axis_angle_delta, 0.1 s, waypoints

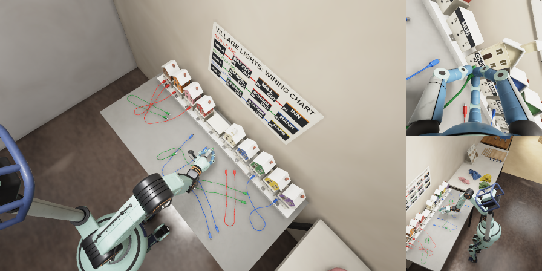R 617 33 133, 90 23 -37, 39 -81 44, 4, tips 0 -12 144, 4 3 143, -9 8 144. Base. Camera 322 -143 1247, 27 23 -93, 74 -67 5

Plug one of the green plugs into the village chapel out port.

position: 3.7 -3.3 -5.0; rotation: -0.14 0.29 -0.95 12.1; gripper: 0.3; thumb: -0.2 1.9 -1.1; index: -0.6 -0.3 -0.4; middle: 2.1 -2.3 -2.1
base: 0.0 0.0 0.0
